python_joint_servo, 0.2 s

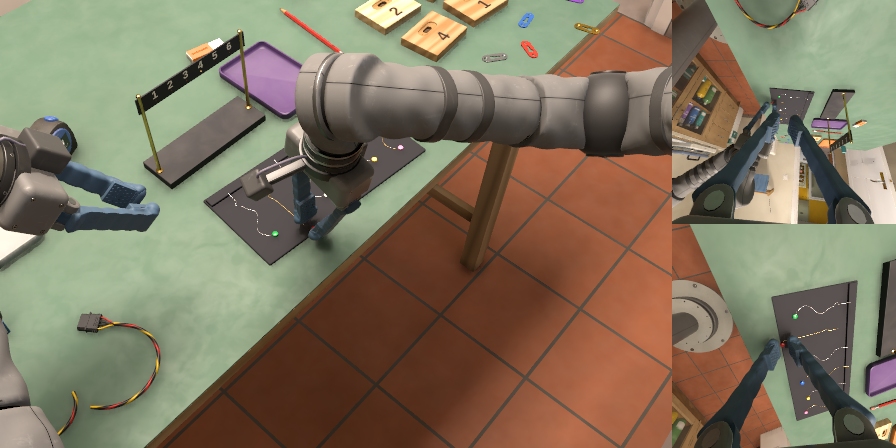R joints 45 14 -53 97 86 -137 24, 536 -50 30, 19 -3 -98, 97 -12 19, 13. L joints 63 27 -45 64 -127 119 66, 622 132 165, -16 -62 -77, 97 -24 0, 14. Camera 176 349 748, 38 -46 -80, -77 -64 1
right.servo_j([0.779, 0.241, -0.924, 1.696, 1.506, -2.383, 0.427])
right.gripper.move(0.013)
left.servo_j([1.105, 0.475, -0.785, 1.123, -2.212, 2.075, 1.154])
left.gripper.move(0.014)

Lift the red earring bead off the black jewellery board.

right.servo_j([0.770, 0.238, -0.924, 1.685, 1.480, -2.363, 0.406])
